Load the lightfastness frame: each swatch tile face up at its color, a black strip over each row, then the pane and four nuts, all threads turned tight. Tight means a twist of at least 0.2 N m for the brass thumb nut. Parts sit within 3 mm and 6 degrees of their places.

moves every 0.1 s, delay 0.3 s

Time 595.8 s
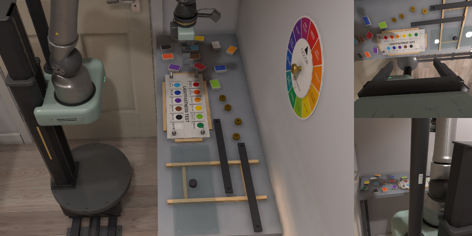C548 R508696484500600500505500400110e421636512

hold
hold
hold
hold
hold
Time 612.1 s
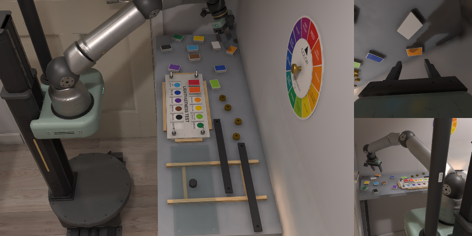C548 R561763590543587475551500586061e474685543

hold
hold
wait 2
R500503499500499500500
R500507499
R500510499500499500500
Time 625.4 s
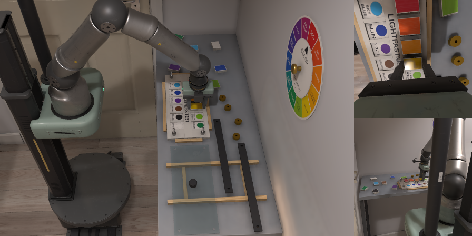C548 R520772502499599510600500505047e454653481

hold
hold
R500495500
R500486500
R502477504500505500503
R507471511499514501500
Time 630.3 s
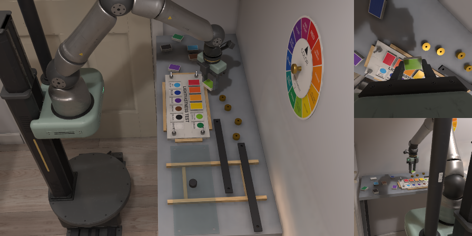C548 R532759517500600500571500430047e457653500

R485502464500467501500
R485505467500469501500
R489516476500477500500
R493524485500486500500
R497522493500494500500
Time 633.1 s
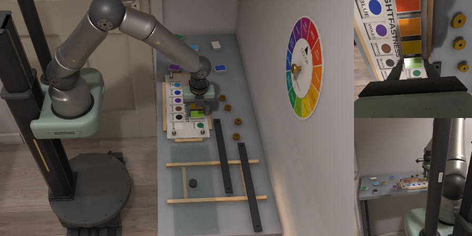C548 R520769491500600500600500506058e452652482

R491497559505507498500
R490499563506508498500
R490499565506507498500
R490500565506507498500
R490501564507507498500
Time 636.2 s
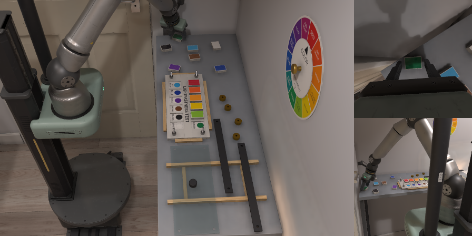C548 R501772614517591537591500458061e454658536

R500500500500501500476
R500500500
R500500500500500500500
hold
hold
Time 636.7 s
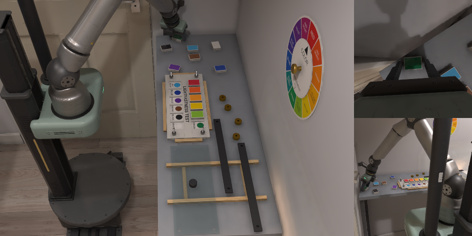C548 R501773614517591537591500458057e454658537

hold
R500491500
R500480499
R501469494500499500500
R502465486
R505475468500497500500
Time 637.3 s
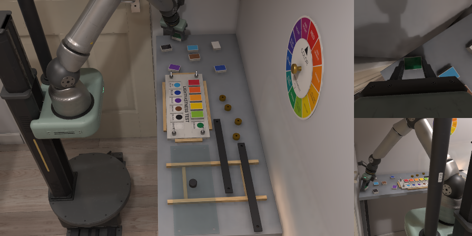C548 R501771614517591537591500458047e454658536

R507489451499494500500
R509497441499493501500
R509499437500493501500
R510500436500493500500
R510501435500494500500
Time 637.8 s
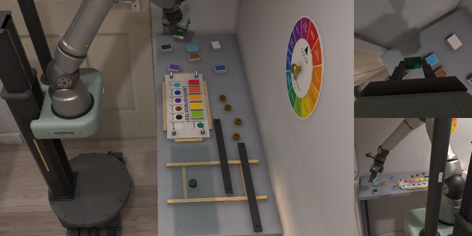C548 R503759596515592537593499464047e450650521

R510501435499494501500
R510500435499493500500
R510500436500493500500
R510500435500493500500
R510501435500493500500e494508458
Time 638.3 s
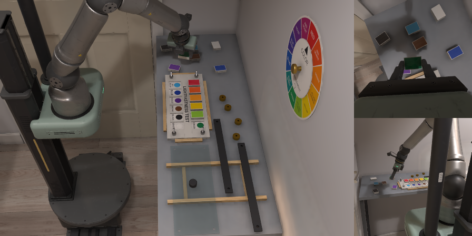C548 R509758561510592538597500476047e449648496

R509500435500493500500
R510500435500493500500
R510500436500494500500
R510501435500494500500
R509501436500493500500
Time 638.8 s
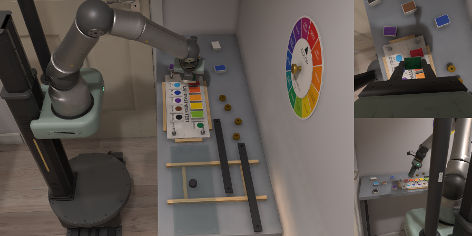C548 R514758524505592540599499490047e445651472

R509501439500493500500
R508503444500494500500
R506514459500496500500
R504523476
R502523490
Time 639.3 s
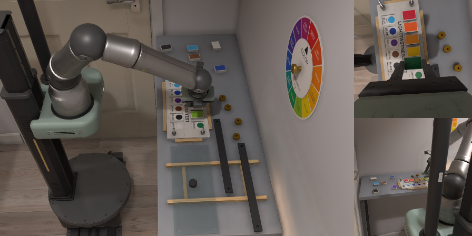C548 R519759489500591541600499503047e443658455

R501517497
R500509500
hold
R500500500500499500500
hold
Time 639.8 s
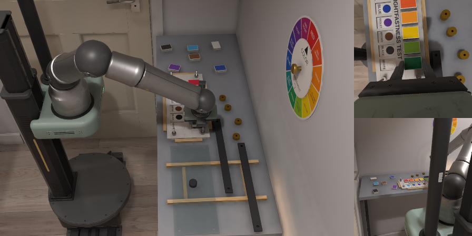C548 R521769480498591541600499505047e446666448

hold
hold
R500503500
R500506500
R500506500
R500504500
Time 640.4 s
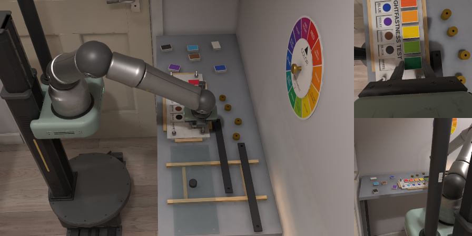C548 R521769480498591541600499506047e446667448

R500502500
hold
hold
R500500500500500500511
hold
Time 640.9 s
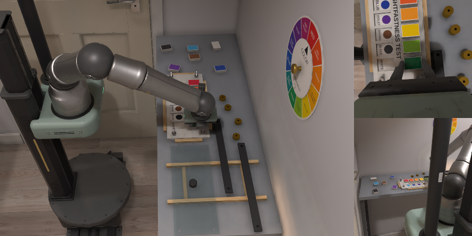C548 R521771480498591541600499506047e447668447

hold
hold
R500496500
R500488500
R500479505
R499471514499500500503
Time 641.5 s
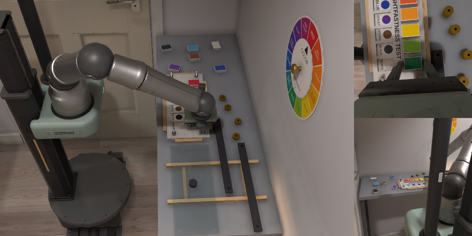C548 R521771480498591541600499506058e447668447

R499474529497500500500
R499486546495500500500
R499496556494500500500
R499499560494500500500
R499500561494500499500
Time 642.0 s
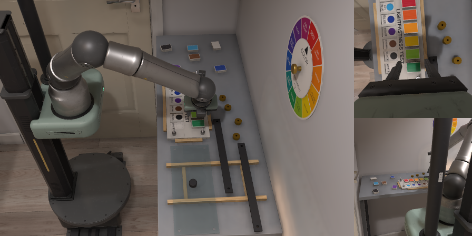C548 R521760486498592539600499506061e444660453

R498501560493499499500
R498500560493499500500
R499500561494500500500
R499500561494500499500
R499499560494499499500
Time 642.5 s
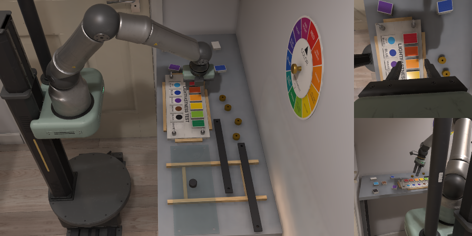C548 R520759516499596529600499506061e450653474

R499500560494499500500
R499500560494500500500
R498500561493500499500
R498500561493500499500
R499501559494500500500
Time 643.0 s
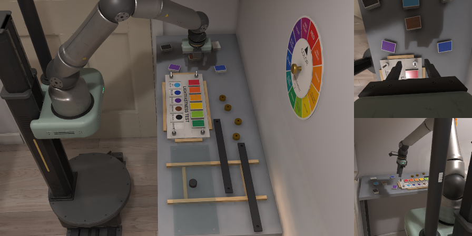C548 R519759553499599515600500508061e459654496

R499502554495499500500
R499508544496499499500e512520533
R499518529497500499500
R500522514
R500519505
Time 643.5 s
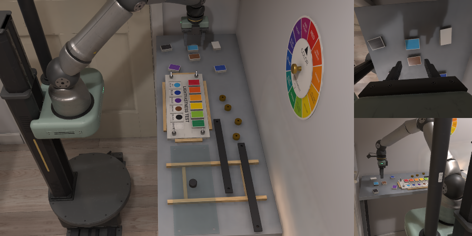C548 R518759583499600504600500508061e466663521

R500511501
R500505499
hold
hold
hold
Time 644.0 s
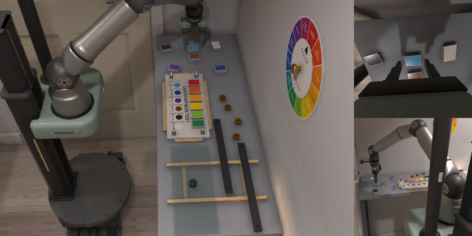C548 R518768594500600500600500508061e470670529

hold
R500503500
R500507499
R500510499
R500511499
R499509500
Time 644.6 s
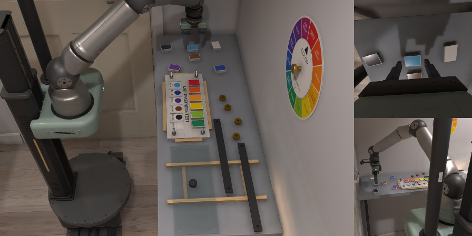C548 R518769594500600501600500508061e470670528

R500505500
R500502500
hold
R500500500499500500476
hold
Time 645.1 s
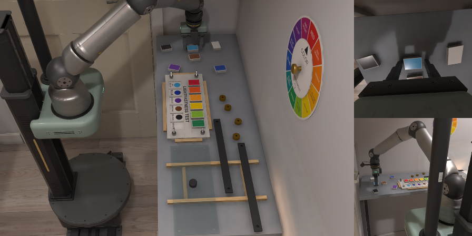C548 R518774594500600501600500508061e471671529

hold
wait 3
R500491500
R499480499
R498468495
R496463487
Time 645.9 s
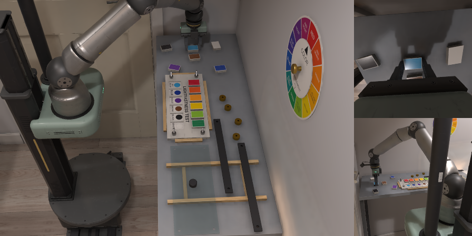C548 R518774594500600500600500508047e471672530

R490474469
R484489453
R481496442
R479499438500501501500
R479500436
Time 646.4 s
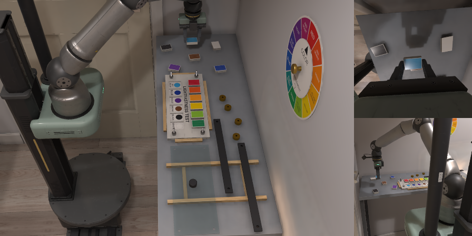C548 R516759587501600500600499508047e465662523

R479500437
R480501439499501500500
R482504445
R487514460
R492523476
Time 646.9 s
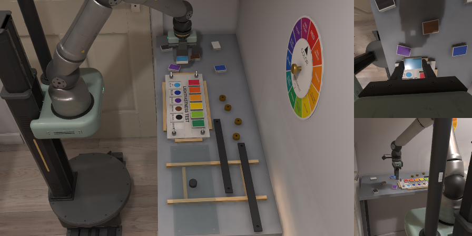C548 R504758552500600500600500507047e449647504

R497523489
R499517497
R500509500
R500503500
hold
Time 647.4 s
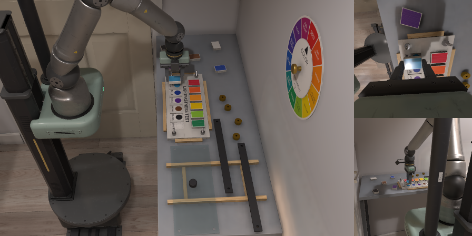C548 R498766533500600500600500506047e444645498

hold
hold
R501503501500501500500
R502506501
R501507501
R500505501e505503497
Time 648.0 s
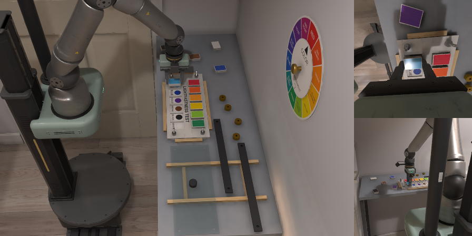C548 R498769533500600499600500506047e446645498

R500503500
hold
hold
R500501500500501500511
hold
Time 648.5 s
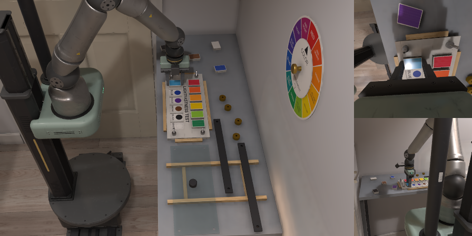C548 R499772534500600500600500505047e449647497

hold
hold
R500498500
R500492500
R501484500
R506475503500499500503
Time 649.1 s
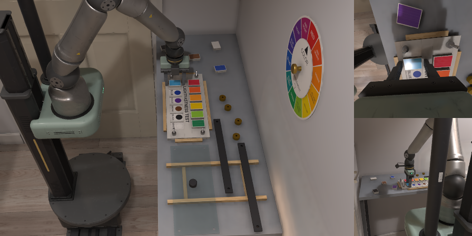C548 R499772534500600500600500505058e449647497

R513470507
R528478515500498500500
R541490522500497500500
R549498526500497500500
R551500528500497500500
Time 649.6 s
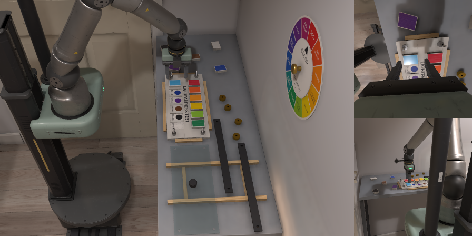C548 R501762535500600499600500505061e444644497

R552501528500497500500
R552501528501496500500
R548502526501496499500
R541505522
R528514516500498499500
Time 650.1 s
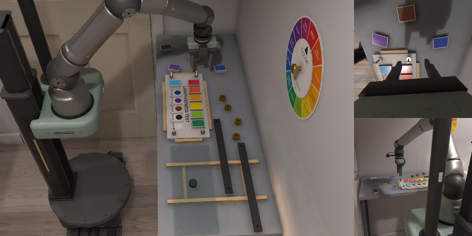C548 R527759549499600499599501511061e463658502

R516522509
R507521503
R502514500
R500507500
hold
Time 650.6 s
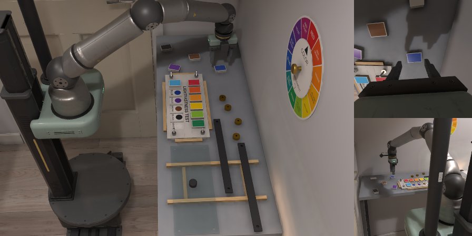C548 R546765560500600500599500516061e477674511

hold
hold
hold
R500507500
R499513500
R499513500
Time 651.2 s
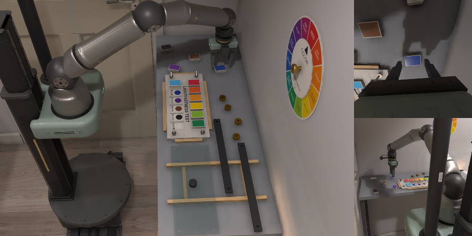C548 R547769560500600500599500516061e479676511

R500508500
R501505500
hold
R500500500
R500500500500500500476
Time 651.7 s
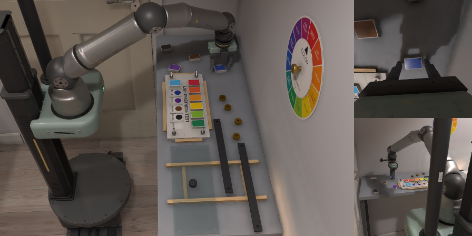C548 R547774560500600500599500516061e480678511

hold
hold
hold
hold
hold
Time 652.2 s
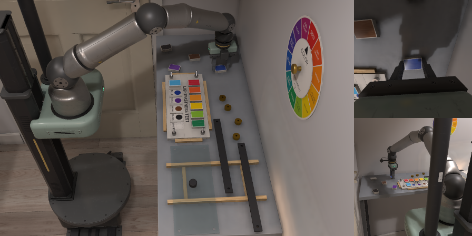C548 R547774560500600500599500516047e480678511

R500491500
R499480500
R496468497
R490464493
R476473481500502500500
R463487470500503500500
R454496464500503501500e467466473
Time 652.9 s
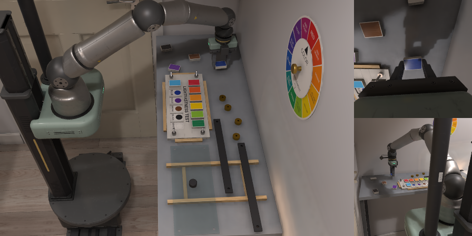C548 R546766559500600500599500516047e477674511

R450499462500503501500
R448500460500503501500
R448500460500503501500
R451502461500503501500
R455504466500503501500
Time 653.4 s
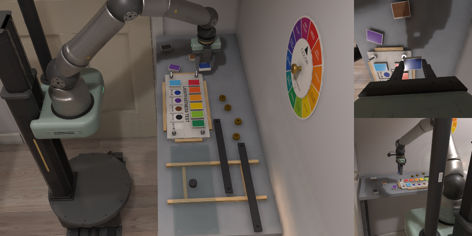C548 R526758543501600500599499511047e460655499

R468514476
R482524485500501500500
R493524493
R497516499
R500509500
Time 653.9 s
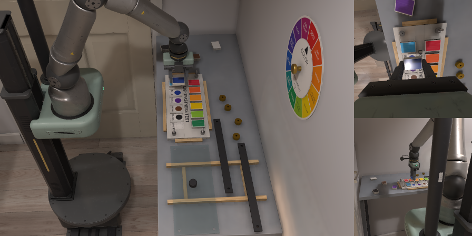C548 R502760525500600501600500506047e440643493

hold
hold
hold
hold
R500503501500501500500
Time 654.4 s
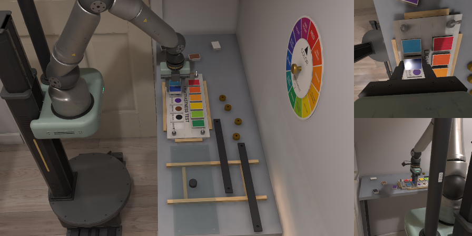C548 R499769523500600501600500506047e444645492

R500506501
R500507501
R500505500
hold
hold
hold
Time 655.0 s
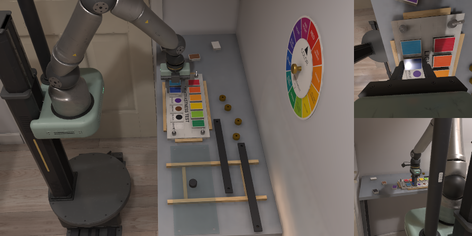C548 R499772523500600501600500505047e446646493

R500500500500500500511
hold
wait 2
R500495500
R500486500
R500477506500501500503
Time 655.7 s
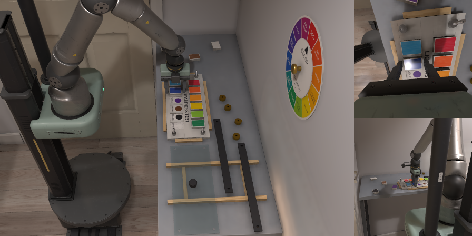C548 R499772523500600501600500505058e446646493

R500470516500504500500
R499474532500508500500
R498487550500512500500
R498497560500514501500
R498500561500514501500
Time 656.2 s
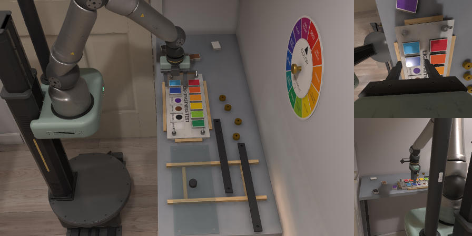C548 R499762526500600501600500502061e440643494

R498507550500512500500
R498519534500509500500
R499523518500505500500
R500520508
R500512501
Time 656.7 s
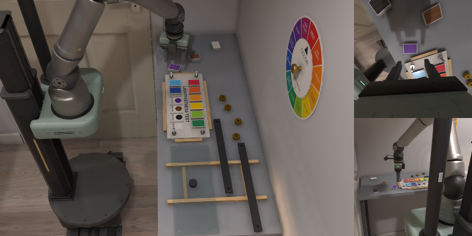C548 R498760556500600500598500478061e446645507

R500505499
hold
hold
hold
R500500500
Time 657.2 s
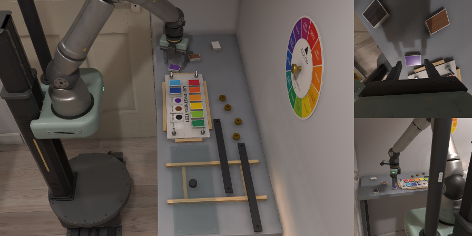C548 R498769560500600500596500474061e452649511

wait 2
R500507500
R500513500
R501513500
R500509500
R500505500
hold
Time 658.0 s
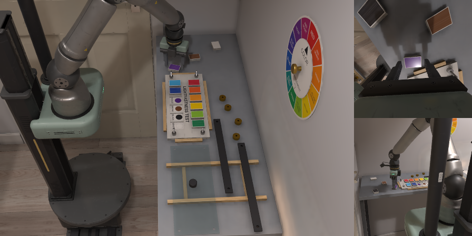C548 R498771560500600500597500474061e453650512

R500500500
R500500500500500500476
hold
hold
hold
hold
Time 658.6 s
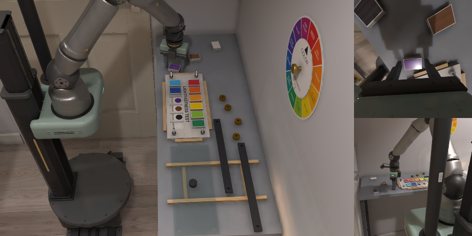C548 R498774560500600500597500474061e455652513

hold
R500493500e498498495
R500483500
R500472498
R500466493500498500500
R501472479500496500500
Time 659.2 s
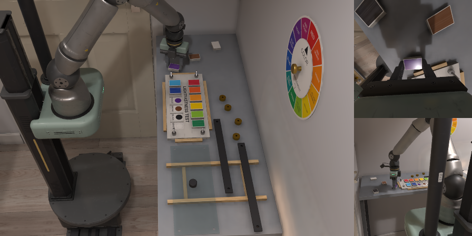C548 R498772560500600500597500474047e454651512

R501483465500494501500
R502493452500491501500
R502498444500489500500
R502500441500489500500
R502501443499490500500
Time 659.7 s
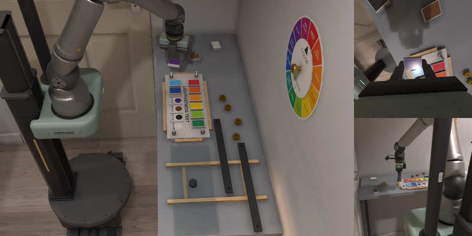C548 R498759549500600500598500481047e444644505

R502504448499490500500
R502507455500491500500
R501516470500495500500
R500524485499497500500
R501522495
